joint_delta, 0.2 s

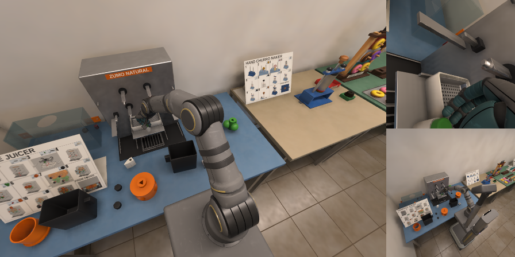R joints -2 41 19 86 -6 20 -27, 595 176 179, 8 -14 -99, 75 66 -3, 31, tips 13 18 104, 18 61 105, 4 62 106. Torso joints 577. Base. Camera 11 132 785, 60 -23 -77, -36 -93 0

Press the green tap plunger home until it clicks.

R503484504497503519500502t500500500i500502501m500500500 B500500500
